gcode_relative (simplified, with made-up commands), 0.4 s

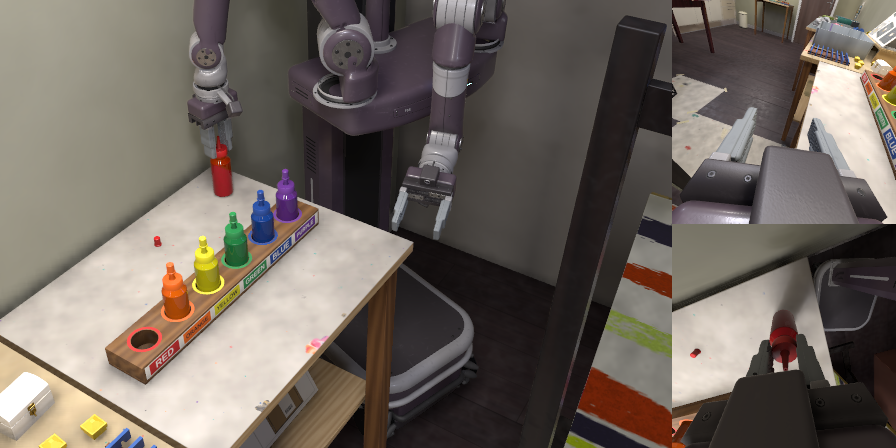R -92 -409 115, 0 1 -100, -16 99 1, 32. L 346 -251 95, 52 -81 -27, -84 -54 1, 68. Base. Camera 1146 -1083 997, -61 49 -62, 63 78 0

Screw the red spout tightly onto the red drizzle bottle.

T1 G91 G1 X0.7 Y2.3 Z-0.4 A-0.1 B-0.1 C-46.4 S22.1
